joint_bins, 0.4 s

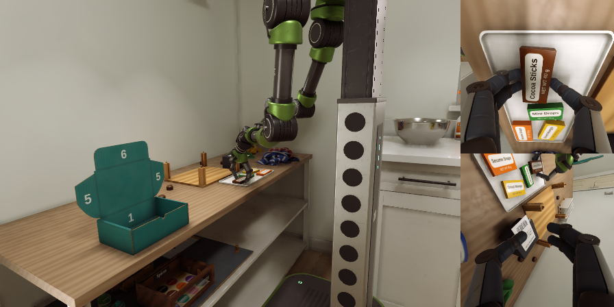R joints 37 24 76 16 -107 -110, 533 -396 194, 18 82 -54, 14 52 84, 32, tips 0 -25 146, 12 24 147, -12 24 146. L joints -41 1 85 -25 -53 -129, 438 -56 21, -1 -10 -100, 100 -4 -1, 42, tips 0 28 145, 12 -32 146, -12 -31 147. Torso joints 701. Base. Camera -311 1115 407, 56 -81 -18, -82 -56 -3

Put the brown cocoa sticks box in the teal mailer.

128 128 129 128 128 128 65 128 128 128 128 128 128 128 128 128 128 124 164 137 98 112 54 128 127 128 128 128 128 128 128 128 128 128 128 128
